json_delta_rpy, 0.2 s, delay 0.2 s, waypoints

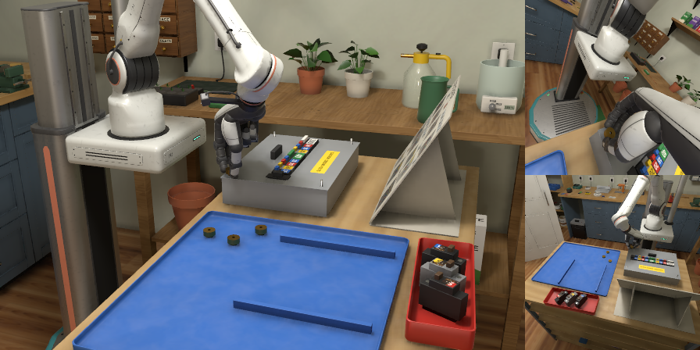R 408 -158 94, -2 0 -100, -65 76 1, 17, tips 21 47 176, 34 85 178, 9 84 177, -14 60 80, -31 59 72. Base. Camera 950 -1406 599, -32 87 -36, 94 34 -2

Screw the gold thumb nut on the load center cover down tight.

{"arm": {"position": {"x": -0.4, "y": 0.3, "z": 0.2}, "rotation": {"roll": 0.3, "pitch": -0.7, "yaw": 3.7}, "grip": 0.13, "thumb": {"thumb_x": -0.1, "thumb_y": -1.2, "thumb_z": 0.1}, "index": {"index_x": 0.0, "index_y": 0.9, "index_z": -0.2}, "middle": {"middle_x": 0.5, "middle_y": 1.4, "middle_z": 0.0}, "ring": {"ring_x": -0.4, "ring_y": -0.3, "ring_z": 0.0}, "little": {"little_x": 0.7, "little_y": -0.2, "little_z": 0.3}}, "base": {"forward": 0.0, "left": 0.8, "turn_left": 0.0}}
